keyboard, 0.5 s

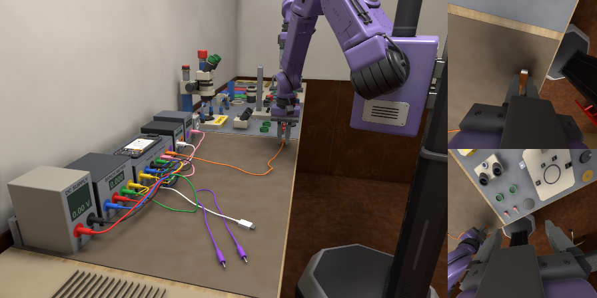R 258 152 1295, 0 100 0, 54 0 84, 94. L 211 385 1056, 0 100 -1, 97 0 -23, 16. Base. Camera 412, 0 37 93, 100 0 0

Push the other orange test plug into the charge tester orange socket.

L> a88 r44 s15 q26 x16
